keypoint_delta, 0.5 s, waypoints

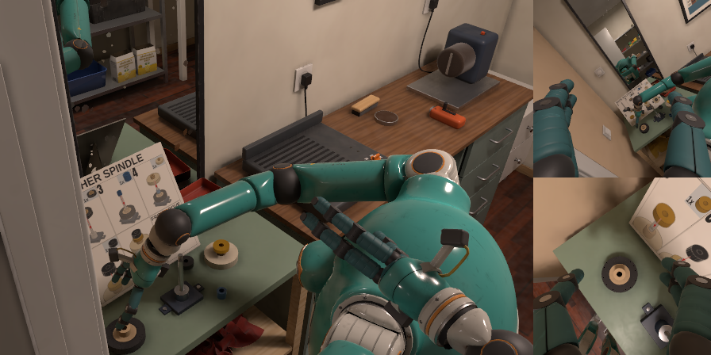R -256 963 842, -50 86 -7, -19 -3 98, 108, tips 0 -64 145, 12 62 147, -12 62 147. L 134 469 541, -53 1 85, 68 61 41, 126, tips 0 75 145, 12 -74 147, -12 -74 147. Base. Camera 1085, 4 59 81, 100 -6 0

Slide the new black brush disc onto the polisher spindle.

R489556502530508492516514498t500499500i500500500m500500500 L500500500 B500500500
